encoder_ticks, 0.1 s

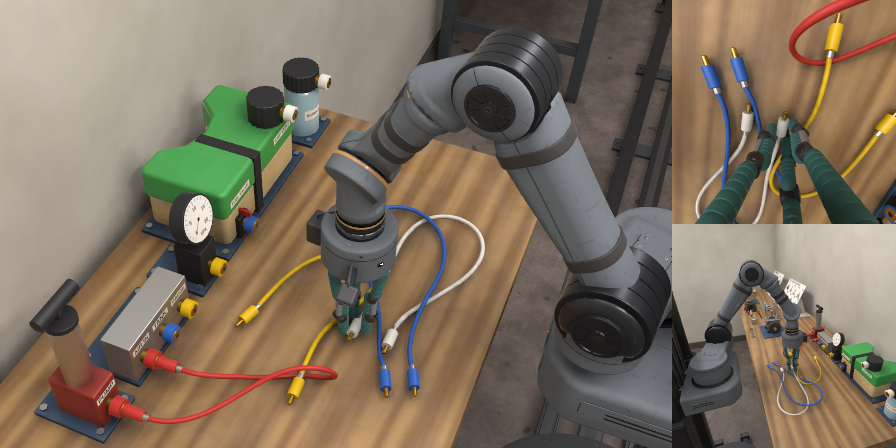R joints -74 81 28 119 -9 37 18, 422 112 18, 1 0 -100, 57 82 1, 22. Torso joints 676. Base. Camera 162 832 989, 26 -65 -71, -92 -39 1
1202,2974,2368,3406,1942,2474,2255,22,676,0,0,2048

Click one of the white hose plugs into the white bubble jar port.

1187,2957,2374,3403,1949,2470,2281,12,676,0,0,2048
